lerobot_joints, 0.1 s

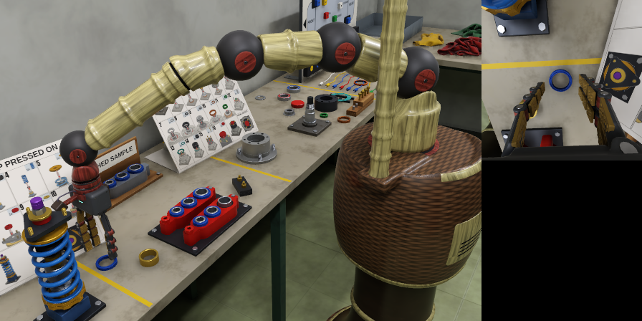R joints -64 67 11 42 0 60 139, 393 739 56, 0 1 -100, 97 25 0, 67. Torso joints 259. Base. Camera -576 1043 799, 69 -54 -48, -64 -77 -5
{"j1.pos": -63.8, "j2.pos": 66.8, "j3.pos": 10.6, "j4.pos": 41.9, "j5.pos": 0.0, "j6.pos": 59.9, "j7.pos": 139.3, "grip.pos": 51, "t1.pos": 259.0, "forward.pos": 0.0, "left.pos": 0.0, "turn_left.pos": 0.0}

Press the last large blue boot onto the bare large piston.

{"j1.pos": -63.9, "j2.pos": 69.1, "j3.pos": 10.9, "j4.pos": 40.9, "j5.pos": 0.0, "j6.pos": 58.5, "j7.pos": 139.3, "grip.pos": 51, "t1.pos": 258.9, "forward.pos": 0.0, "left.pos": -0.1, "turn_left.pos": 0.0}
